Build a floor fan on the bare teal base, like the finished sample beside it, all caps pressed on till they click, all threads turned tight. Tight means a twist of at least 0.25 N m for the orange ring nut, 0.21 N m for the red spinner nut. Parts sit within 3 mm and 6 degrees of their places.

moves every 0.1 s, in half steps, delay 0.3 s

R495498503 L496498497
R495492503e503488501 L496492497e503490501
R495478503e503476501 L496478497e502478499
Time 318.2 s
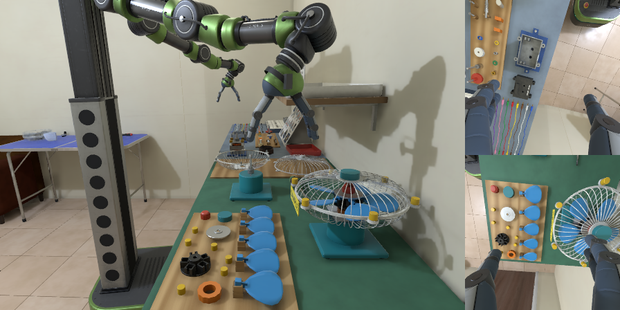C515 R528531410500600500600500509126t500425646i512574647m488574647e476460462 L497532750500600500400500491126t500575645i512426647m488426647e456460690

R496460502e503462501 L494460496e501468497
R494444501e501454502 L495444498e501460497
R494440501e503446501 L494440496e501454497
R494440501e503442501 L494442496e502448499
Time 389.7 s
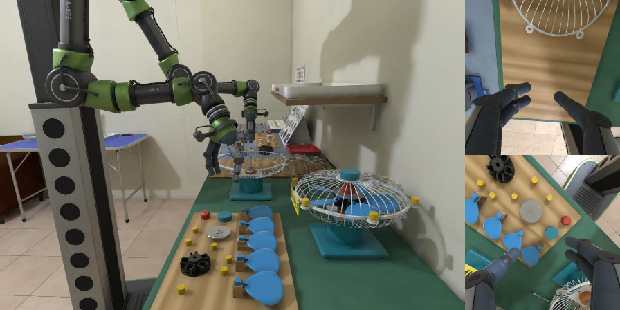C515 R491564428500600501439499579070t500456645i512543647m488543647e394501447 L522567578500600499492499400036t500527646i512474646m488474647e444494568

R449570373497538499500
R456574388498532501500
R467568413498526501500
R476558440498518501500
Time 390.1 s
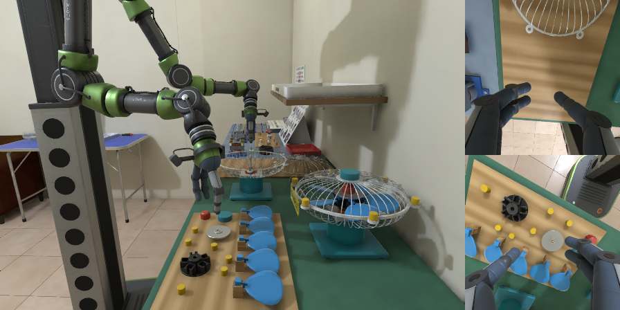C515 R481574404500600501460500592070t500456645i512543647m488543647e397501454 L522567578500600499492499400036t500527646i512474646m488474647e444494568

R487542466
R494522483
R497508495
hold
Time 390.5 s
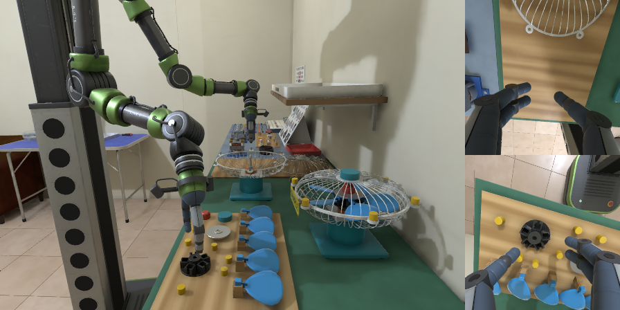C515 R476585390500600500474500597070t500456645i512543647m488543647e404503453 L523567578500600500492500400036t500527646i512474646m488474647e444494568

hold
hold
hold
R498512501
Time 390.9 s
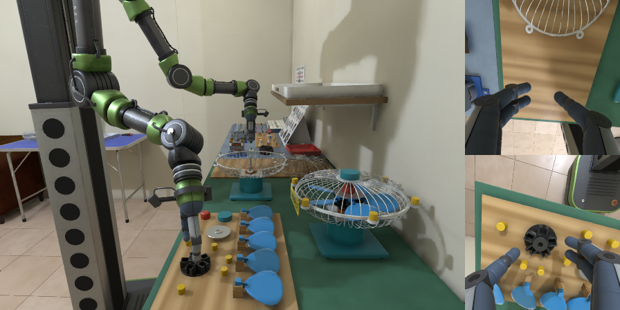C515 R476587389500600500475500597070t500456645i512543647m488543647e405503453 L522567578500600500492500400036t500527646i512474646m488474647e444494568

R498524501
R500532500
R500530500
R500528500
R497526499
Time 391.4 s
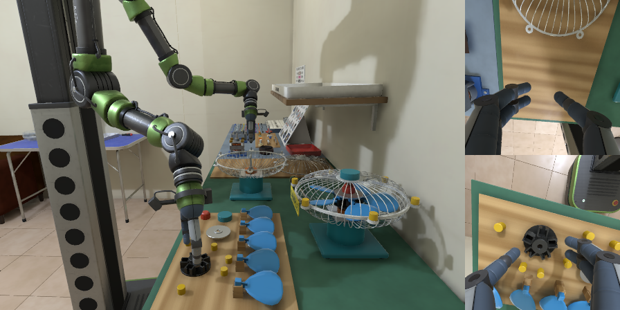C515 R476591389500600500475500597070t500456645i512543647m488543647e406503452 L522567578500600500492500400036t500527646i512474646m488474647e444494568

hold
R497508499
hold
Rt500505500i500496500m500496500
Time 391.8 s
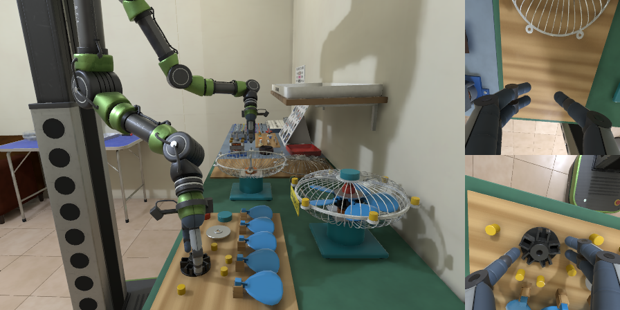C515 R476595389500600500475500597070t500456645i512543647m488543647e407503451 L523567578500600500492500400036t500527646i512474646m488474647e444494568

Ri500495500m500495500
Rt500505500m500495500
Rt500505500i500495500m500495500
Rt500505500i500495500m500495500
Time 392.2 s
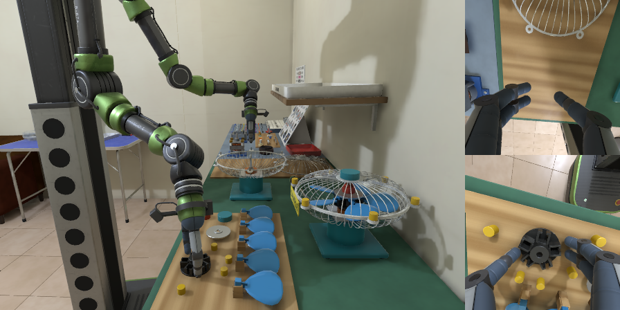C515 R476596389500600500475500597064t500459645i512540647m488540647e407503451 L522567578500600500492500400036t500527646i512474646m488474647e444494568

Rt500505500i500495500m500495500
Rt500505500i500495500m500495500
Rt500505500i500495500m500495500
Rt500502500i500498500m500498500
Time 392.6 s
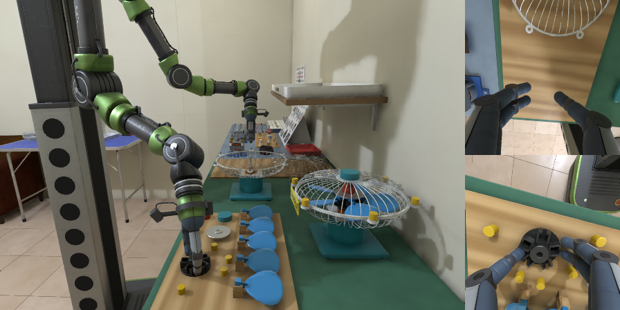C515 R476596389500600500475500597054t500464645i512535647m488535647e407503451 L522567578500600500492500400036t500527646i512474646m488474647e444494568

Rt500505499i500496499m500496499
Rt500508498i500494498m500494498
Rt500509498m500493498
Rt500509499i500493499m500493499
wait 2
R498480501m500492499
R500460504
R506438521500496500500
R514428545500490500500
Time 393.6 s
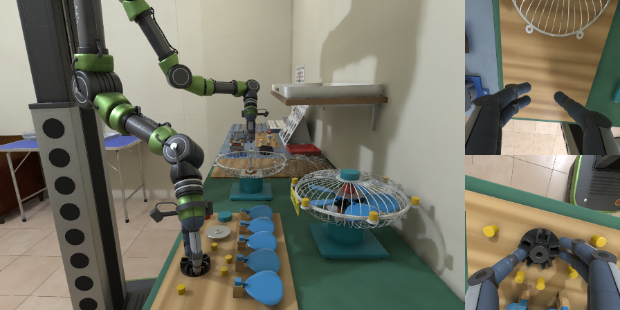C515 R476596389500600500475500597049t500467645i512533647m488533646e407503451 L522567578500600500492500400036t500527646i512474646m488474647e444494568

R526420574500482500500
R536418601502476499500t500508498i500492498m500496499
R542420618502472499500t500508498i500489498m500497499
R545426628502470499500
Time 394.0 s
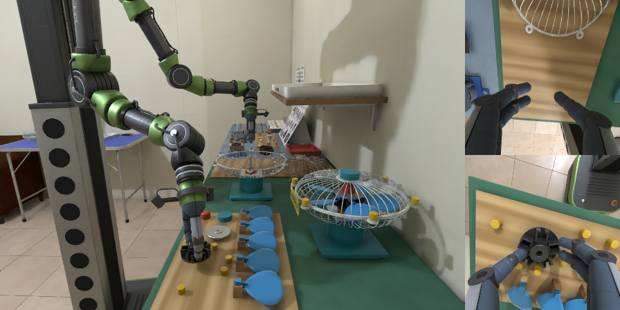C515 R478585393500600499472501596046t500468645i512534647m488528646e401502453 L523567578500600500492500400036t500527646i512474646m488474647e444494568

R547432633502468499500
R551436636502466499500
R552442637502466499500
R551446640502466499500
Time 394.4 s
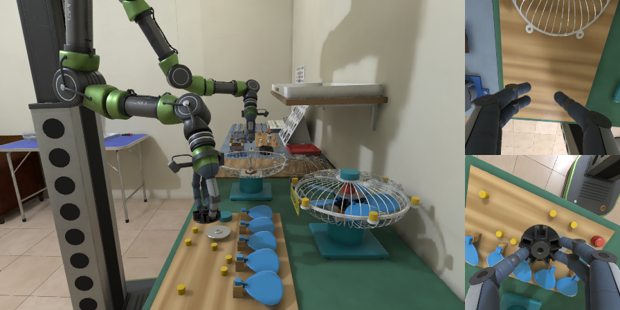C515 R485571414500600499456501590043t500470645i512534647m488525645e394501449 L522567578500600500492500400036t500527646i512474646m488474647e444494568

R552452642503466501500i500487498m500498500
R553456644503466501500
R554462645503466501500
R555466647502466499500i500489498
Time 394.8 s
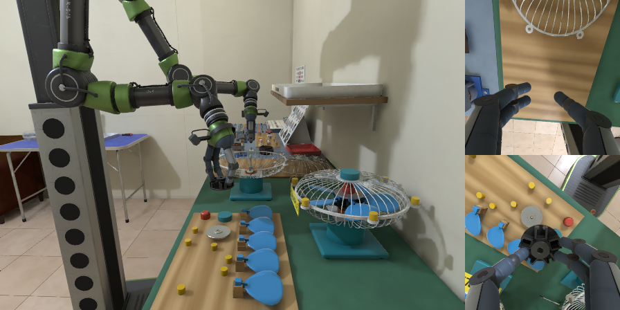C515 R494561438501600499439501579043t500470645i512534647m488525645e398502442 L522567578500600500492500400036t500527646i512474646m488474647e444494568

R555472647502466499500
R556476649502464499500
R553486648503464501500
R552494646503466501500
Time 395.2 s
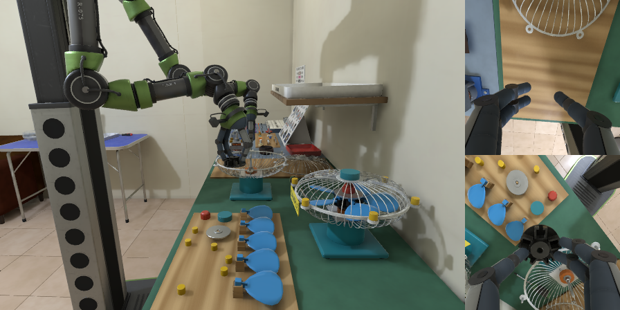C515 R503555463501600499424501565042t500470645i512534647m488524645e411504443 L523567578500600500492500400036t500527646i512474646m488474647e444494568

R548504635503470501500
R544514617500474500500
R532524585500480500500
R519528555502486499500
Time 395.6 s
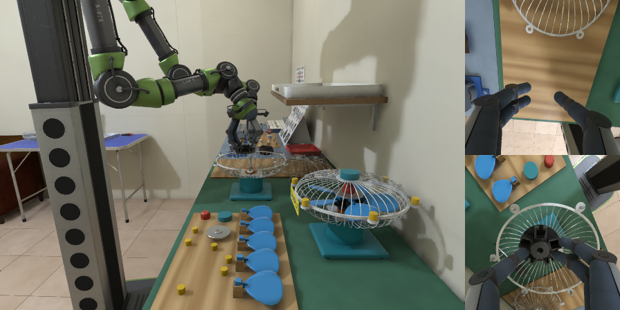C515 R512553489500600500412500548042t500470645i512534647m488524645e426503452 L523567578500600500492500400036t500527646i512474646m488474647e444494568

R506520526
hold
hold
R499500498
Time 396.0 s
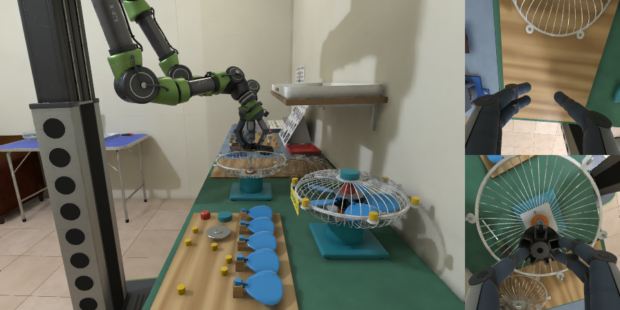C515 R518557504500600499407500537042t500470645i512534647m488524645e432501458 L523567578500600499492499400036t500527646i512474646m488474647e444494568

hold
hold
R494498483498500501500
R489498470
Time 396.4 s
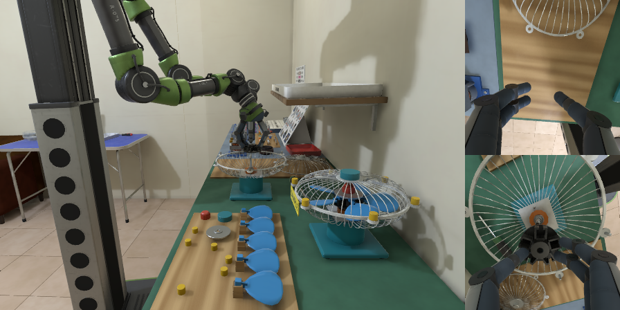C515 R518558505500600500407500537042t500470645i512534647m488524645e433501458 L522567578500600500492499400036t500527646i512474646m488474647e444494568

R484500459496500502500
R484500459
R487502471
R492506484
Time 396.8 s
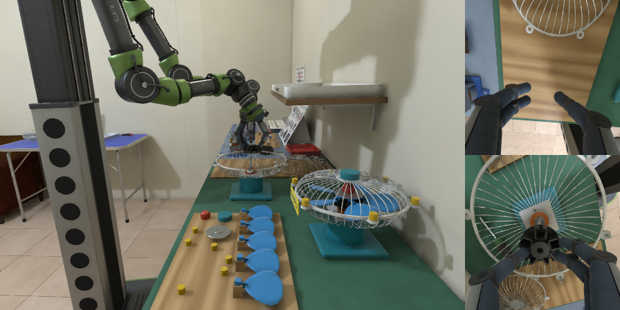C515 R517558502500600499407500537042t500470645i512534647m488524645e431502456 L523567578500600499492499400036t500527646i512474646m488474647e444494568

R497510495
R499512498
R499514498
R499512498
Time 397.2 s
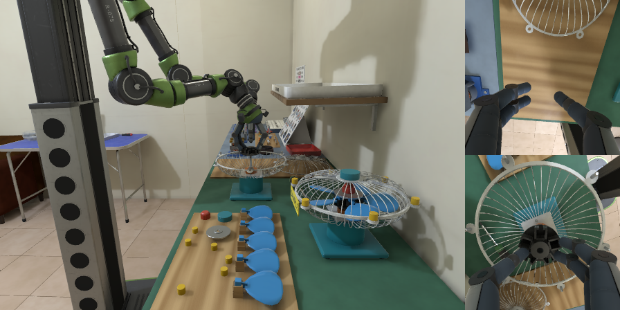C515 R515559497499600499407500537042t500470645i512534647m488524645e429502454 L522567578500600500492499400036t500527646i512474646m488474647e444494568

R499508498
hold
R497500499
hold
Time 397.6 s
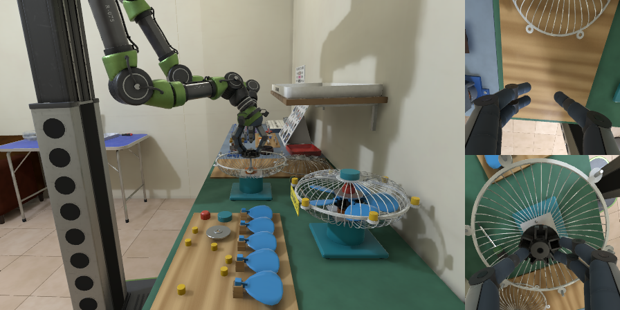C515 R516561497499600498407500537042t500470645i512534647m488525645e429502454 L522567578500600499492499400036t500527646i512474646m488474647e444494568

hold
R499514498498500501500
R499530498
R497540499
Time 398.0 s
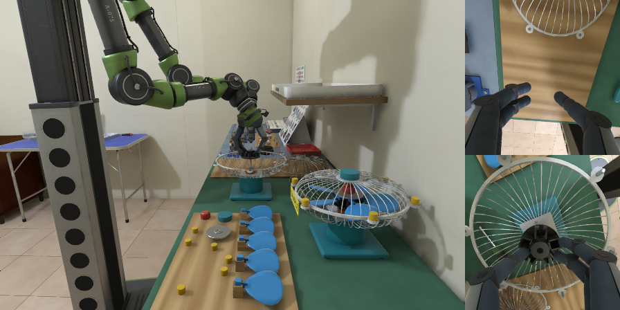C515 R515562497499600498407500537042t500470645i512534647m488525645e429502454 L522567578500600500492499400036t500527646i512474646m488474647e444494568

R497540499
R497534499
R498526501
R498514501
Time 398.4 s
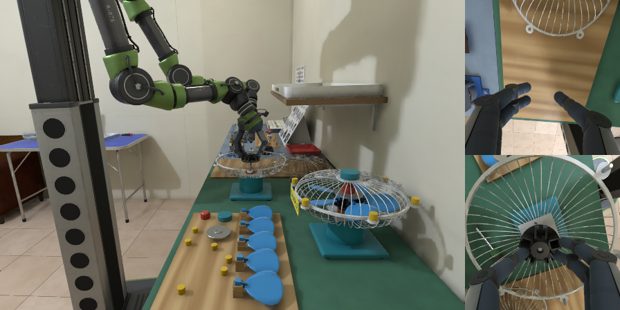C515 R515567497499600497407500537042t500470645i512534647m488525645e429502455 L522567578500600500492499400036t500527646i512474646m488474647e444494568

hold
R497504499500500500500
hold
hold
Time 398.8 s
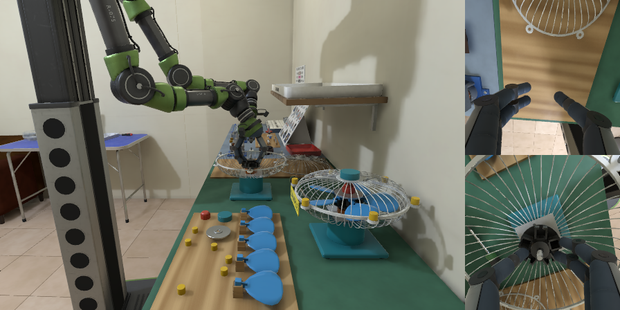C515 R516571497499600497407500537042t500470645i512534646m488524645e430502455 L522567578500600500492500400036t500527646i512474646m488474647e444494568

R500500500
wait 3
Rt500504500i500494500
R498502501t500501500i500499500m500499500
Rt500499500i500501500m500501500
Rt500497500i500502500m500503500
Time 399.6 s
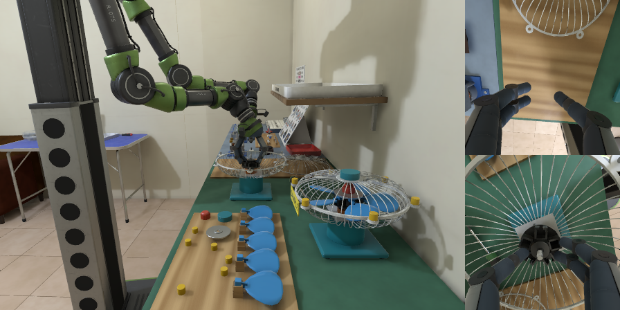C515 R516570497499600497407500537043t500470645i512535647m488525645e430502455 L522567578500600500492500400036t500527646i512474646m488474647e444494568

R497502499t500496500i500503500m500504500
Rt500494500i500506500m500509500
Rt500493500m500510501
Rt500495501i500502500
Ri500498500m500505501
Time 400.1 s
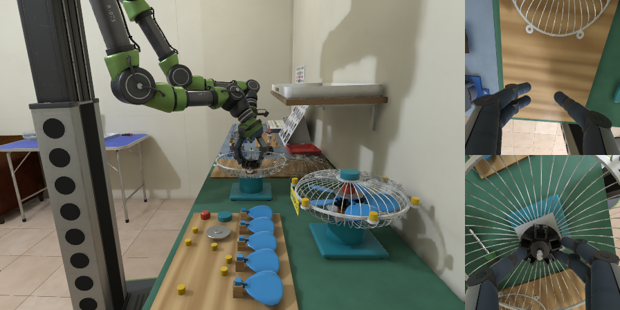C515 R516571497499600497407500537051t500465645i512538647m488529645e430502455 L523567578500600500492499400036t500527646i512474646m488474647e444494568

Ri500497500
hold
hold
R497492499
R497474499
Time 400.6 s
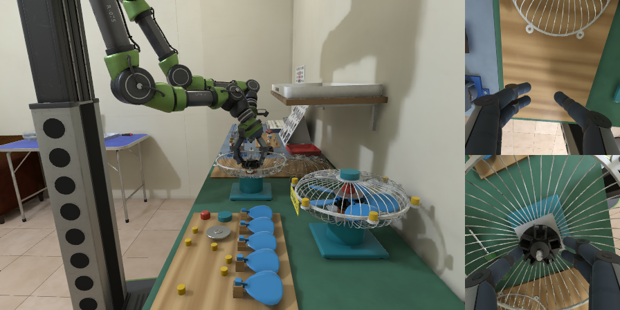C515 R515571497499600497407500537061t500460646i512539647m488537647e430502455 L522567578500600499492499400036t500527646i512474646m488474647e444494568

R497454499
R499440498500502500500
R497436495499508498500t500507500i500493500m500493500
R495440487501522493500t500512500i500488500m500488500
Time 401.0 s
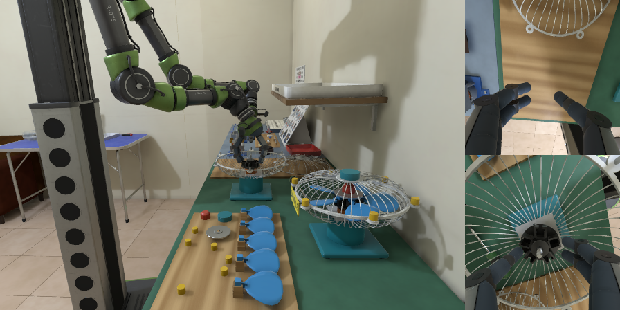C515 R515567497499600497407500537060t500460646i512538647m488537647e429502455 L523567578500600499492499400036t500527646i512474646m488474647e444494568

R491448478501538488500t500512500i500488500m500488500
R489458465505556484500t500513500i500488500m500488500
R486466455508568480500i500491500
R487476448510578479500t500505499i500496499m500497499
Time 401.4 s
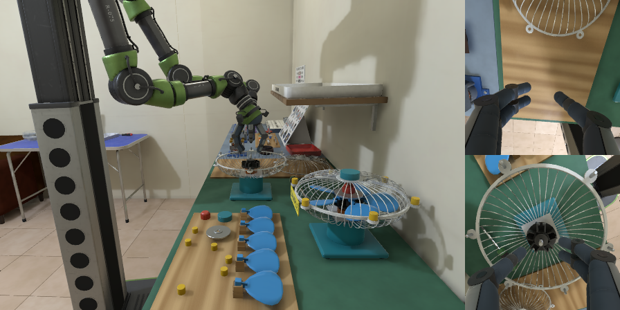C515 R515557495502600498412503547041t500470646i512529647m488528647e428502454 L522567578500600499492499400036t500527646i512474646m488474647e444494568

R488484446511582478500t500503500i500498500m500498500
R489494443516584478500t500502500i500499500m500499500
R489500443518584478500t500505498i500496499m500497499
R489504443521584480500t500503500i500496500m500496500
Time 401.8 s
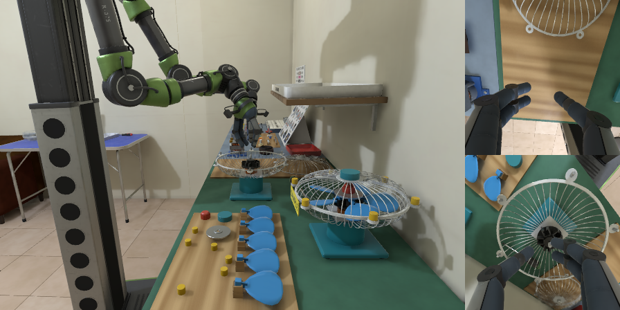C515 R513552487514599500441508581026t500479645i512521646m488521646e425503452 L522567578500600499492499400036t500527646i512474646m488474647e444494568

R489506443522584482500t500503499i500498499m500498499
R491510442525584483500t500499501i500500501m500500501
R492512444528582484500t500501500i500499500m500500501
R490514445530582485500t500504499i500497500m500497500
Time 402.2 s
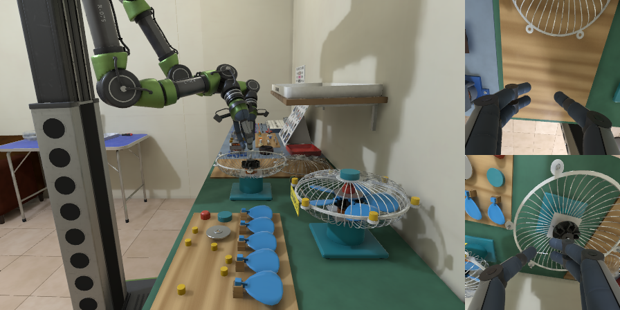C515 R512553478527596502489501599019t500482645i512518646m488518646e421503449 L522567578500600499492499400036t500527646i512474646m488474647e444494568

R491514446531582486500t500501500i500499500m500499500
R489516447533582490500t500499501m500499500
R490516449534580492500
R491518451537580493500
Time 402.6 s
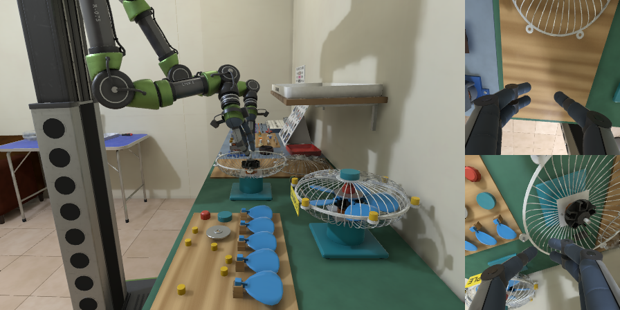C515 R511555468537593503537482591015t500485645i512517646m488517646e418504446 L522567578500600499492499400036t500527646i512474646m488474647e444494568

R492518453536580495500t500499500
R493520454537580497500
R492520457536580500500
R493524461535580502500
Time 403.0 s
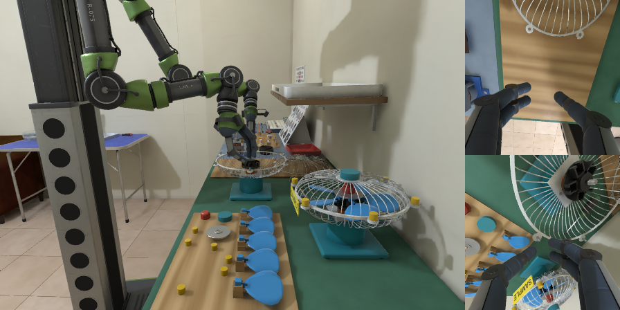C515 R510558459543590503573463557018t500482646i512517646m488517647e415504445 L522567578500600500492499400036t500527646i512474646m488474647e444494568

R493526463534582505500
R494528465532582506500
R493530468531582509500
R494534470530580510500
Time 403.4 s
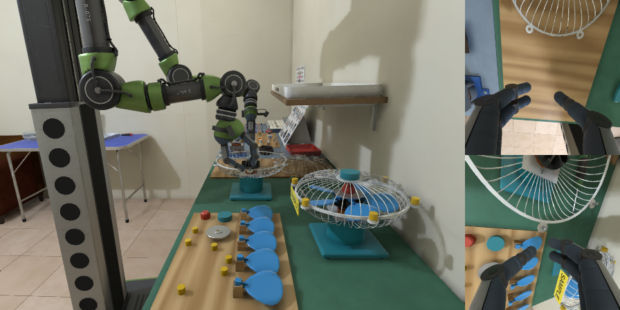C515 R509563452543590501590457507018t500482646i512517646m488517647e415504445 L522567578500600500492499400036t500527646i512474646m488474647e444494568

R494538471528582511500
R494542471525582510500
R494546474522580509500
R494550479520572508500
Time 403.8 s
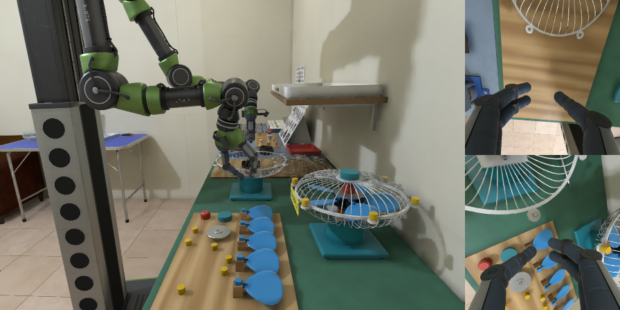C515 R508569447538593498583465456018t500482646i512517646m488517647e416504445 L523567578500600500492500400036t500527646i512474646m488474647e444494568

R494552483515562508500
R494548488512548505500
R495538491506532504500
R498522496503516501500
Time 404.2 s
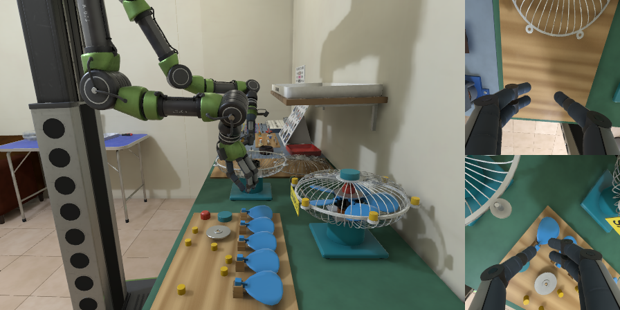C515 R508577443530595494556477420018t500482646i512517646m488517647e416504445 L522567578500600500492500400036t500527646i512474646m488474647e444494568

hold
hold
hold
hold
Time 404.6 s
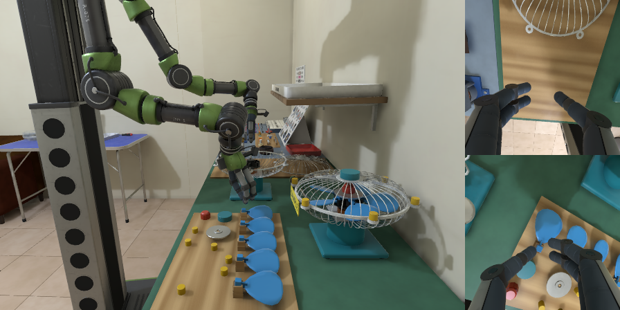C515 R507583442528596493544480412018t500482646i512517646m488517647e417504445 L522567578500600500492500400036t500527646i512474646m488474647e444494568

hold
R497512499
R496524500
R496532502
R496530502
R498528501
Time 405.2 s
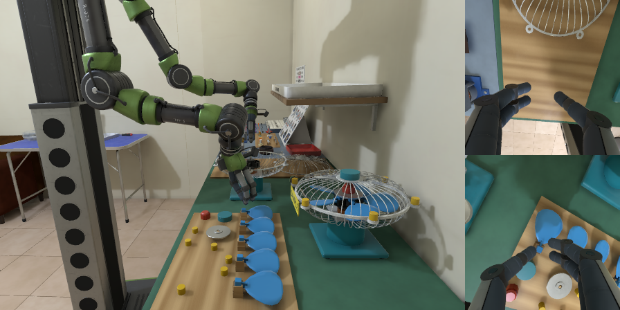C515 R507584442528596493544480412018t500482646i512517646m488517647e417504445 L522567578500600500492500400036t500527646i512474646m488474647e444494568

R497524499
R497516499
hold
hold
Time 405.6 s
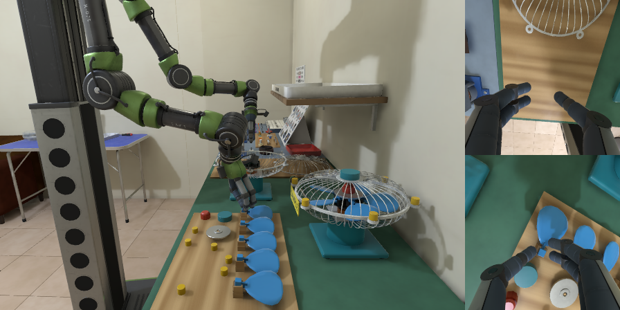C515 R507590442528596492544480412018t500482646i512517646m488517647e419504444 L523567578500600500492500400036t500527646i512474646m488474647e444494568

Rt500504500i500496500m500496500
Rt500505500i500495500m500495500
Rt500505500m500495500
Rt500501500i500495500m500495500
Rt500499500i500495500m500495500
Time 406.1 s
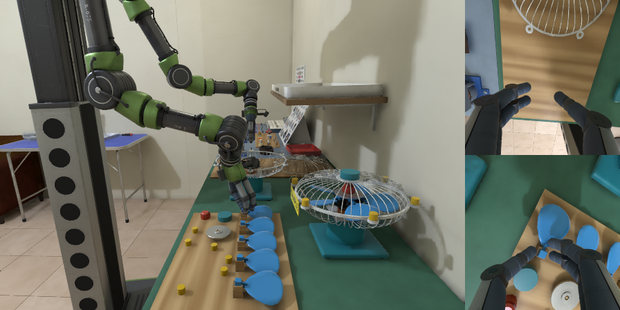C515 R507591442528596493544480412015t500484646i512516647m488516647e419504444 L522567578500600500492500400036t500527646i512474646m488474647e444494568

Ri500495500m500494500
Ri500495500m500499500
Rt500503499i500499499m500497498
Rt500507497i500496498m500494497
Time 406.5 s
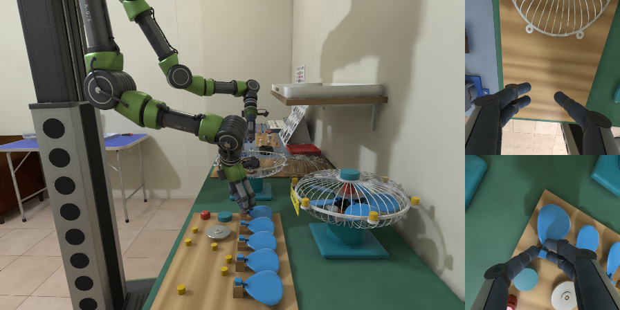C515 R507591442528596492544480412008t500485646i512510647m488511647e419504444 L522567578500600500492500400036t500527646i512474646m488474647e444494568

Rt500509497i500495497m500492497
R498500501
hold
Ri500495498
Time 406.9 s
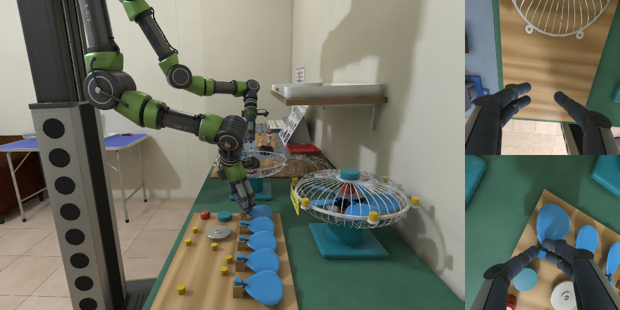C515 R507591442528596492544480412005t500487645i512508646m488511647e419504444 L523567578500600500492500400036t500527646i512474646m488474647e444494568

Rt500506498i500494498m500490496
Rt500507497i500493497m500489495
Ri500492497
R498500501501500497500
R496496500501500493500t500508497i500493497m500490496
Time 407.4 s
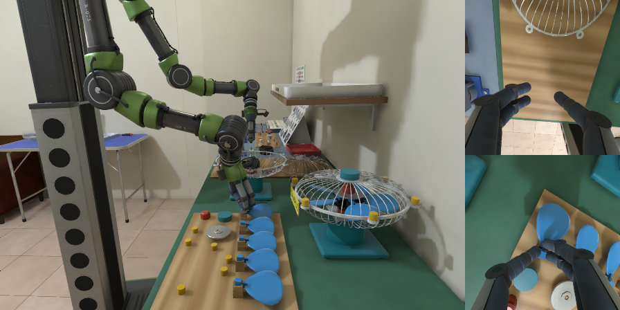C515 R507591442528596492544480412004t500489644i512508646m488511647e419504444 L522567578500600500492500400036t500527646i512474646m488474647e444494568

R496486500500500487500
R494468501498500487500
R496446502500502491500
R499422507503508496500t500505498i500497498m500492497
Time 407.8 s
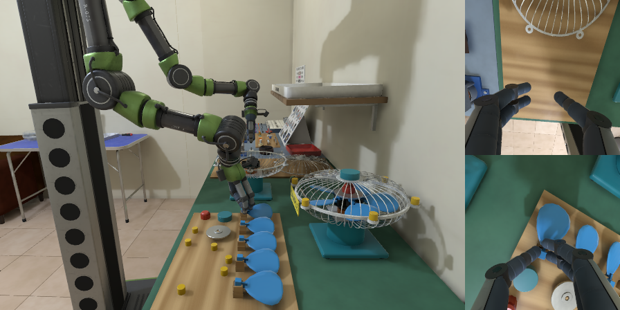C515 R507590442531595493543479412003t500489644i512507646m488511647e417504445 L523567578500600500492500400036t500527646i512474646m488474647e444494568

R503400514508514498500
R509384531513526500500
R516378548520536499500t500506498i500495498
R522384570523546502500t500507497m500491497
